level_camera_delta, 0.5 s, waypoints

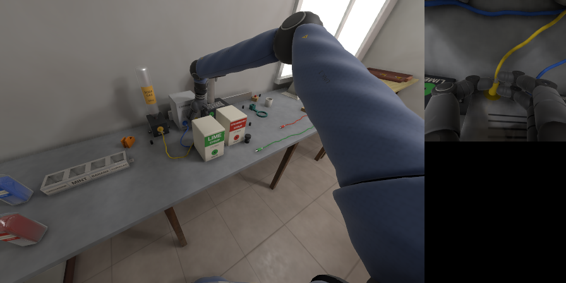R -100 522 813, -14 99 4, -77 -8 -64, 5, tips 0 -15 158, 15 12 160, -15 13 161. Base. Head -5 40. Camera 567, 0 65 76, 100 0 0

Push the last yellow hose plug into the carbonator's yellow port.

R495500510501500500495t500515491i500489494m500484492 B500500500
